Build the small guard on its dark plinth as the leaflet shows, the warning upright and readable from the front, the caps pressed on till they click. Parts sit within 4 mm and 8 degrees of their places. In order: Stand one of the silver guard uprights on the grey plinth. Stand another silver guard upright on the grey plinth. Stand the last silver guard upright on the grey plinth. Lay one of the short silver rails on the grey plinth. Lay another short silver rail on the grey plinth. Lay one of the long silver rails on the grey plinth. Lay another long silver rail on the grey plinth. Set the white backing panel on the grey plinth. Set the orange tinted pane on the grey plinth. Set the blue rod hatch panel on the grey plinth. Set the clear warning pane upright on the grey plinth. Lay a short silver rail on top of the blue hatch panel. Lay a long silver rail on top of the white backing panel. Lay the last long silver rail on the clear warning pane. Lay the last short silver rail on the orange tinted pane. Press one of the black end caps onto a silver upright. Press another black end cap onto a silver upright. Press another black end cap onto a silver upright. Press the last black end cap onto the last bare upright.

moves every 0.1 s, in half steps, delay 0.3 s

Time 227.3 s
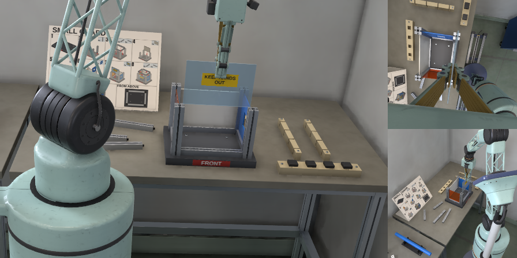C526 R534643646500600500508500400003e477483575

R500502500
hold
hold
hold
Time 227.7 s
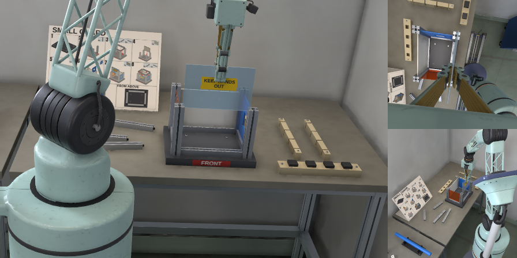C526 R533646647500600500508500400003e479484577

R500514500
R500532500
R500556500
R501570498
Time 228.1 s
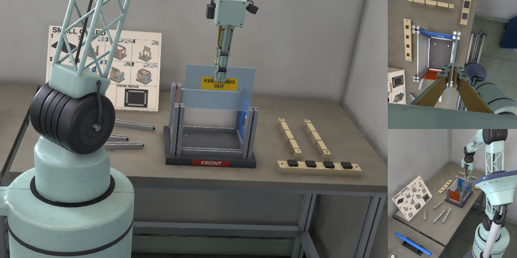C526 R533646646500600500508500400003e478484577

R501580498
R500578500
R498576499
R498572499
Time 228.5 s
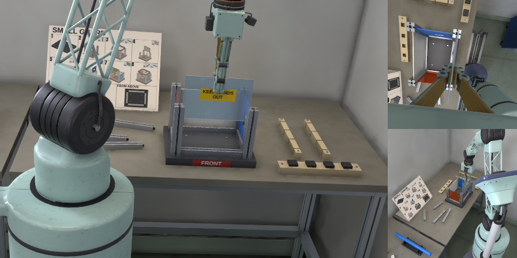C526 R534657646500600499508499400003e484487583

R500558497
R500542497
R498528499
R500522500
